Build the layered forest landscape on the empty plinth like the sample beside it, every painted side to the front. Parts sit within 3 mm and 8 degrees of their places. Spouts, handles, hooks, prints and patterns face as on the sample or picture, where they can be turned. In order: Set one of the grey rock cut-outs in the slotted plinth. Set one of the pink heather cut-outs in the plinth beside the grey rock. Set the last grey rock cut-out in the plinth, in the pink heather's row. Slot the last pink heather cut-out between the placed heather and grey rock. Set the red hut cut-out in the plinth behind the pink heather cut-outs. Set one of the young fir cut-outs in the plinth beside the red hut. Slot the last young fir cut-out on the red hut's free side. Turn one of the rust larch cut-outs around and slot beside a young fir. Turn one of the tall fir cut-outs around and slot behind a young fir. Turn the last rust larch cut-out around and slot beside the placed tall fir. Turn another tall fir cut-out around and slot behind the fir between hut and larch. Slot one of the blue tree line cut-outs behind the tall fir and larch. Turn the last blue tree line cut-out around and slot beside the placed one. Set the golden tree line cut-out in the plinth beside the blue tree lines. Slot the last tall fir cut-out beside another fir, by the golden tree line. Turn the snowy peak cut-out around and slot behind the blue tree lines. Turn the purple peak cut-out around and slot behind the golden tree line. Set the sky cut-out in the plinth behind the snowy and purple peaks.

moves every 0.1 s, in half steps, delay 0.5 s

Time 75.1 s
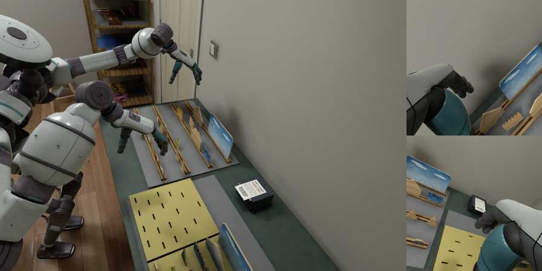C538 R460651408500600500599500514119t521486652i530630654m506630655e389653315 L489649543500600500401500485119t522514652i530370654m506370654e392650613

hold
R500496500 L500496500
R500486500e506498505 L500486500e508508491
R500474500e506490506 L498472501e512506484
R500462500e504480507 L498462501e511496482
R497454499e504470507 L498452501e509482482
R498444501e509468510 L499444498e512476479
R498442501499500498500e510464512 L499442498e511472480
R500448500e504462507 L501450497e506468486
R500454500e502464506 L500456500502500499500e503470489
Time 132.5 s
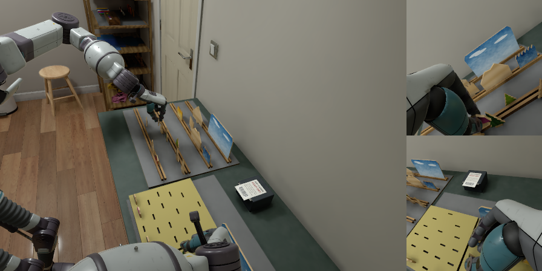C538 R508667333444576533577535553019t521538653i530578654m506578654e423579256 L461683499508599507409510460000t521455653i525435655m509445579e342601557

L510502357498494501500e641500414
L510498357500494500500e637504403
L507500355501494502500t502490497m500499500e632508392
L507498353500494500500e624510382
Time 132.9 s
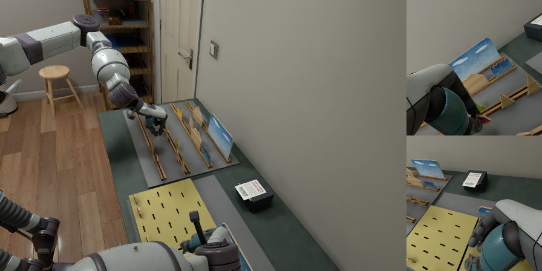C538 R508667333444576533577535553019t521538653i530578654m506578654e423579256 L464683471507599507411510456000t521455653i525435655m509445579e370599550

L503502355500494500500e614514376
L500502353500494500500e604518371
L500498351500494500500e594520364
L498498352500494500500e583520357
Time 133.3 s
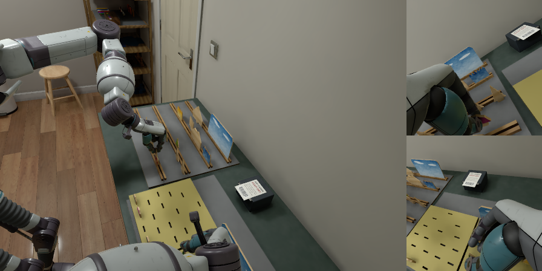C538 R508667333444576533577535553019t521538653i530578654m506578654e423579256 L466683442507599507413510452000t521455653i525435655m509445579e398598533

L494506353500494500500e574498349
L493514358500494500500e566456335
L494528374500496500500e549464348
L494554399500496500500e531512385
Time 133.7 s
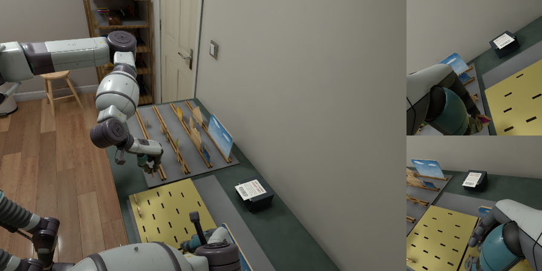C538 R508667333444576533577535553019t521538653i530578654m506578654e423579256 L466683412507600507415510448000t521455653i525435655m509444579e422601508

L494576435e518550423
L499580469e507554456
L501564491e502538480
L502538499e499524498
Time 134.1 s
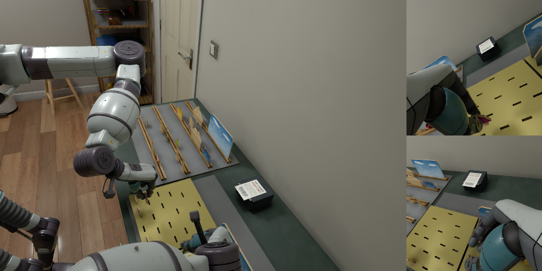C538 R508667333444576533577535553019t521538653i530578654m506578654e423579256 L466685383507599508418510444000t521455653i525435655m509444579e438600477

L498520501e500514500
hold
hold
hold
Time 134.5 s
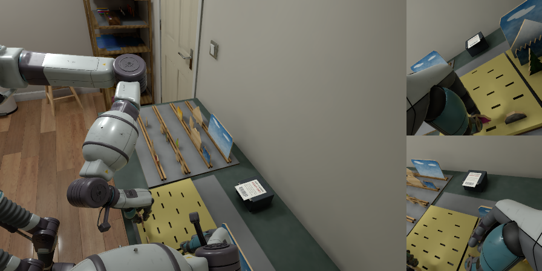C538 R508667333444576533577535553019t521538653i530578654m506578654e423579256 L465699371506599508419510443000t521455653i525435655m509444579e442605458

L500500500
hold
L500502500499496498500
L503504501499492496500
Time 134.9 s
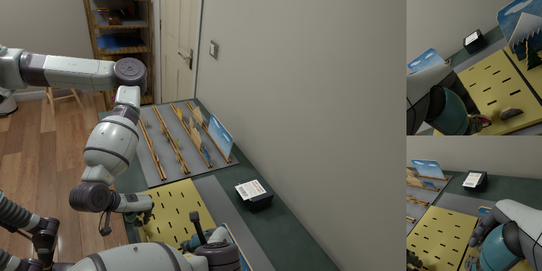C538 R508667333444576533578534553019t521538653i530578654m506578654e423579256 L465703371506600508418510443000t521455653i525435655m509444579e442609457

L503508503499492496500
L503510503499494498500
L501512502
L500512500
L498512501
L498514501
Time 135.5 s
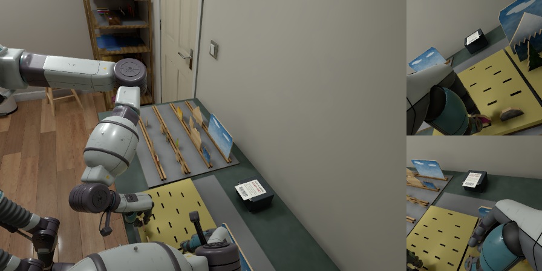C538 R508667333444576533578534553019t521538653i530578654m506578654e423579256 L465703371507599507420510441000t521455653i525435655m509444579e442610457

L500516500t503490497i501508497
L500518500
hold
hold
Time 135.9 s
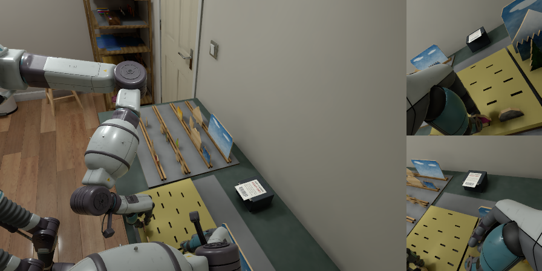C538 R508667333444576533578534553019t521538653i530578654m506578654e423579256 L465706371508599507422511439000t521455653i525435655m509444579e442612456

hold
Lt502495499i501505499
Lt499500500i500501500
Lt500501500i500500499
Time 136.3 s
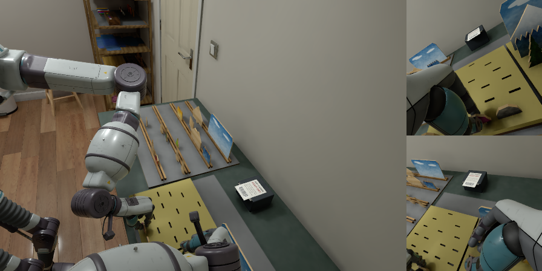C538 R508667333444576533578534553019t521538653i530578654m506578654e423579256 L465709371508599507422511439000t522455653i525434655m509444579e442614456

L501502502i500499500
Lt501500500
L500502500t500500499i499495500
Lt501504499i499490500m500500501
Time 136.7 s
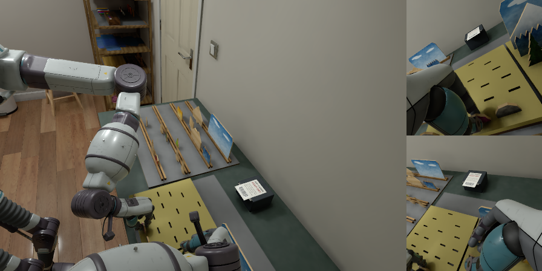C538 R508667333444576533578534553019t521538653i530578654m506578654e423579256 L465709371508599507422511439000t522454653i525434655m509444579e442614456

Lt501508500i499489498m500501506
Lt500508500i498485498m500500507
Lt500503501i499492500m500501504
Lt499499500i499497501m500502506
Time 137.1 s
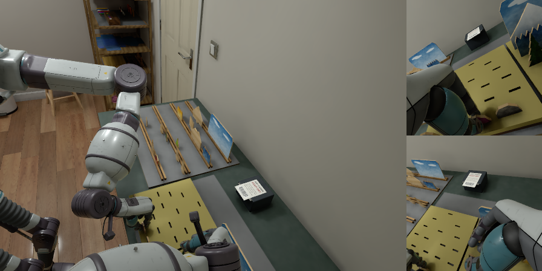C538 R508667333444576533578534553019t521538653i530578654m506578654e423579256 L465709372508599507422511439000t521457653i525435655m509444579e442614456

Lt500497500m500501506
Lm500500506
hold
L500496500m500500502
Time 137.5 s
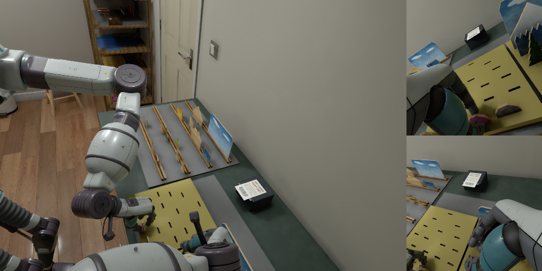C538 R508667333444576533578534553019t521538653i530578654m506578654e423579255 L465709372508599507422511439009t522464653i524424654m509445584e442614456

L500490500e501486497
L501474502
L501452502
L500438515
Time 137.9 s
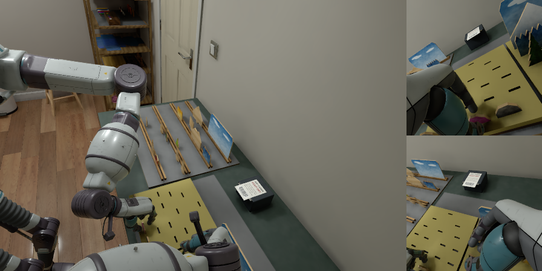C538 R508667333444576533578534553019t521538653i530578654m506578654e423579256 L465709372508599507422511439009t521463653i523421655m509446591e442614456

L500436534e495454539
L499452563503502501500e489454560
L498472595506502505500e480462584
L498492620506502505500e471470608
